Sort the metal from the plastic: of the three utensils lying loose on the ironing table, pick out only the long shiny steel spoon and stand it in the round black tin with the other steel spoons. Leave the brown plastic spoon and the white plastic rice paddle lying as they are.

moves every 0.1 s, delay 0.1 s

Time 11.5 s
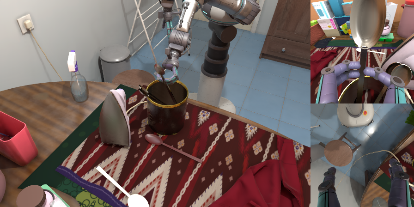C544 R511638511500600500530500404083t500450596i508549597m492549597e528575560 L505630404468542415411518542004t500508582i508493584m492492584e541585485

L500532498i500509495m500509495
L500524500
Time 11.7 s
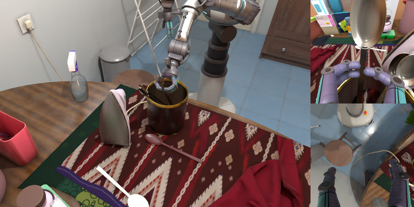C544 R511638511500600500530500404083t500450596i508549597m492549597e528575560 L505638403468542415411518542004t500508582i508493584m492492584e541589482

L500518500
L500512500
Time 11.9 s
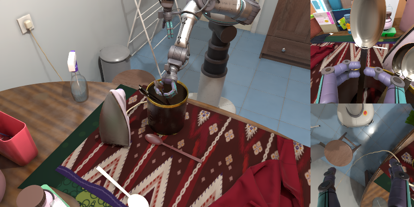C544 R511638511500600500530500404083t500450596i508549597m492549597e528575560 L505643403468542415411517542004t500508582i508493584m492493584e540593480

L500507500
hold
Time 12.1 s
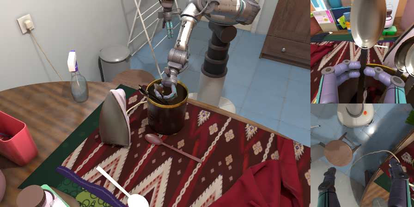C544 R511638511500600500530500404083t500450596i508549597m492549597e528575560 L505646403468542415411517542004t500508582i508493584m492493584e540594479

hold
hold
L501499501t500496498i500505498m500505498
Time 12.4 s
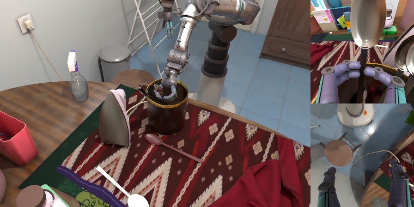C544 R511638511500600500530500404083t500450596i508549597m492549597e528575560 L505646403468542415411517542004t500508582i508493584m492493584e540595479

L501499502t500501500i500501500m500501500
L501499502i500499500m500499500
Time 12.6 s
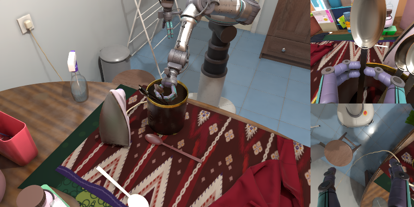C544 R511638511500600500530500404083t500450596i508549597m492549597e528575560 L505646403468542415411517542004t500508582i508493584m492492585e540595479

L501498503
L501498503t500500499i500499499m500499499
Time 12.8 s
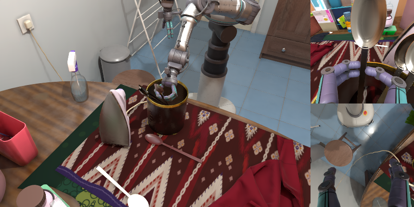C544 R511638511500600500530500404083t500450596i508549597m492549597e528575560 L505646404468542415411517542007t500510583i508492585m492492585e540594479

L502497504t500501499i500499499m500499499
L503491507t500505500i500495499m500495499
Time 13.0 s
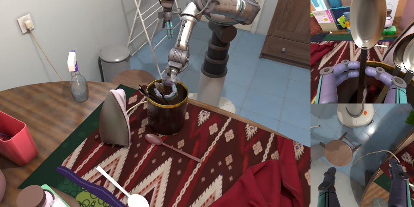C544 R511638511500600500530500404083t500450596i508549597m492549597e528575560 L505646405468542415411517542007t500510583i508491584m492491585e540594479

L504484511t500510501i500491500m500491500
L506476517t500512502i500488501m500488501
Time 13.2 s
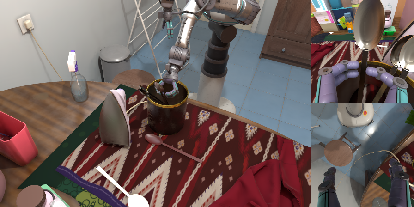C544 R511638511500600500530500404083t500450596i508549597m492549597e528575560 L506643406468542415411517542012t500512582i508489584m492489584e541591480

L508470522t500512502i500487501m500488501
L509468523t500512501i500488501m500488501
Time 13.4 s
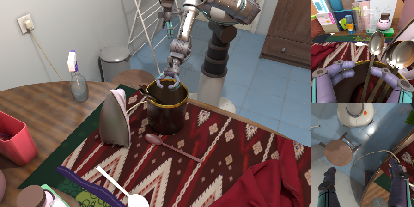C544 R511638511500600500530500404083t500450596i508549597m492549597e528575560 L507637411468542415411517542026t500519584i508482584m492482585e542586484

L508470522i500491501m500491501
L507476518
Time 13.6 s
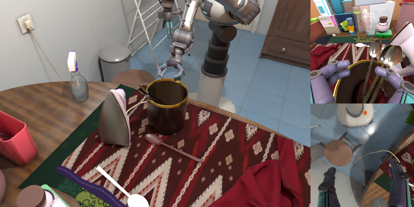C544 R511638511500600500530500404083t500450596i508549597m492549597e528575560 L509630416468542415411517542039t500526584i508476585m492476585e544579489

L505482512
L503490506t500501501
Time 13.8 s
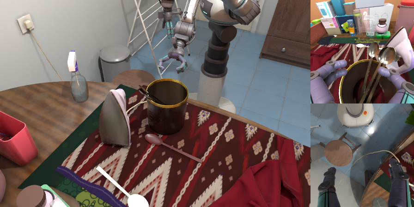C544 R511638511500600500530500404083t500450596i508549597m492549597e528575560 L511626419468542415411517542045t500529584i508472586m492472586e546575494

hold
Lt500501500
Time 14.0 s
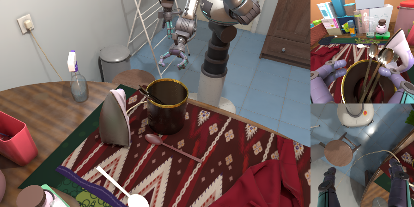C544 R511638511500600500530500404083t500450596i508549597m492549597e528575560 L511624420468542415411517542047t500530585i508472586m492472586e547573496

Lt500500499
hold
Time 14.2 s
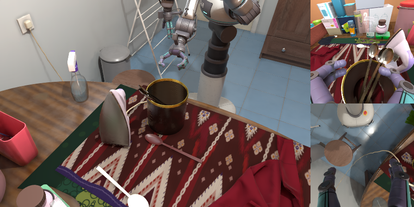C544 R511638511500600500530500404083t500450596i508549597m492549597e528575560 L511624420468542415411517542047t500530585i508472586m492472586e547573496

hold
hold
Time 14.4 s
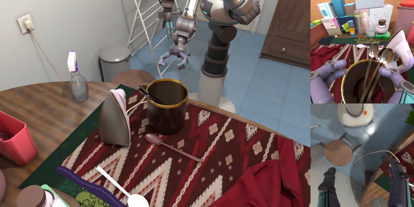C544 R511638511500600500530500404083t500450596i508549597m492549597e528575560 L511624420468542415411517542047t500530584i508472586m492472586e547573496

hold
hold
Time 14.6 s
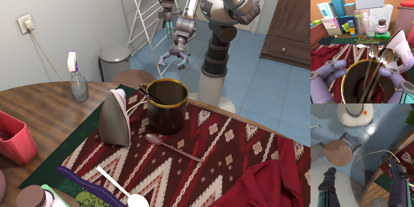C544 R511638511500600500530500404083t500450596i508549597m492549597e528575560 L511624420468542415411517542047t500530584i508472586m492472586e547573496

hold
hold
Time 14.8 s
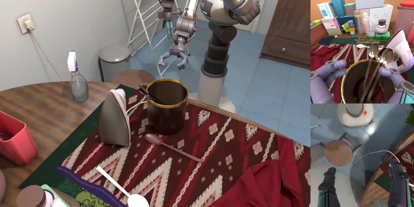C544 R511638511500600500530500404083t500450596i508549597m492549597e528575560 L511624420468542415411517542047t500530584i508472586m492472586e547573496

done
